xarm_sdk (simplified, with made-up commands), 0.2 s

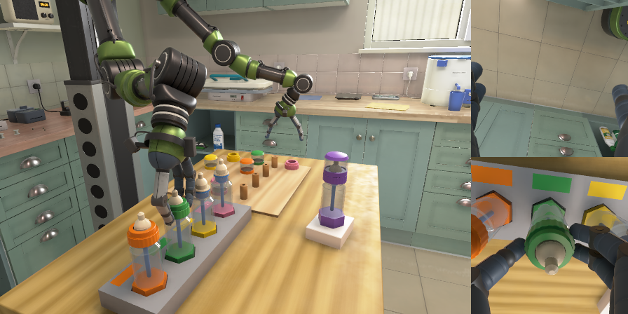R 507 -636 993, 0 3 -100, -3 100 3, 42, tips 0 -30 145, 12 28 146, -12 29 146. L 601 220 896, 0 0 -100, -100 0 0, 126, tips 0 75 145, 12 -74 147, -12 -74 147. Base. Camera 748 -1087 1262, -26 91 -33, 96 26 -2
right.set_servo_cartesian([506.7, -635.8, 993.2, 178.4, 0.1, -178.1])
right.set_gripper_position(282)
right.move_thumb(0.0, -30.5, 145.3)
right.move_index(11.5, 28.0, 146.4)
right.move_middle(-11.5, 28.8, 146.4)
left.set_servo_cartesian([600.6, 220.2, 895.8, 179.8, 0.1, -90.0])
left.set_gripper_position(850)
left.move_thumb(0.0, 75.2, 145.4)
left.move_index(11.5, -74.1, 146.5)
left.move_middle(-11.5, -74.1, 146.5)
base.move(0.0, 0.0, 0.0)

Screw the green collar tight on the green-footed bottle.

right.set_servo_cartesian([506.1, -636.4, 991.9, 178.8, 0.1, -212.1])
right.set_gripper_position(167)
right.move_thumb(0.0, -16.5, 141.3)
right.move_index(11.5, 20.0, 144.4)
right.move_middle(-11.5, 19.8, 144.4)
left.set_servo_cartesian([600.7, 220.0, 895.7, 179.8, 0.0, -90.0])
base.move(0.1, 0.0, 0.0)
